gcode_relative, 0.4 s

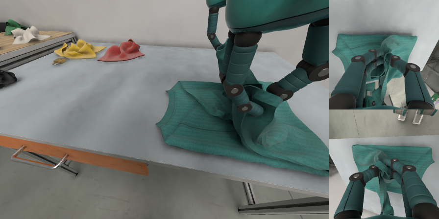R 337 -30 299, 8 -28 -96, -27 92 -29, 0, tips 0 -9 145, 12 4 146, -12 5 146. L 556 28 303, 7 -30 -95, 27 -91 31, 0, tips 0 12 146, 12 -6 146, -12 -6 146. Base. Head 26 46. Camera 181 35 398, 63 30 -72, 43 -90 0

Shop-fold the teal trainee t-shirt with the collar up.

T1 G91 G1 X-1.7 Y8.0 Z-7.2 A-0.4 B-0.2 C0.0 S0.0
T2 G91 G1 X-1.7 Y8.1 Z-7.0 A-0.4 B-0.2 C0.0 S0.0
M100 (base) 0.2 -0.3 0.0
